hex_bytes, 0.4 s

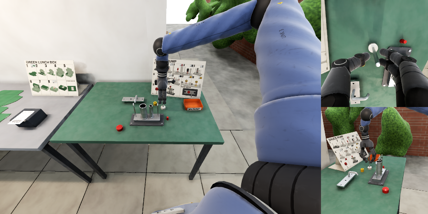R 11 526 655, 0 99 -11, -1 -11 -99, 24, tips 0 -24 176, 15 23 178, -15 22 178. Camera 607, 0 67 74, 100 0 0

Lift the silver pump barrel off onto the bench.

7F980B757800800800B4580076380780089D7F88008AC7FE
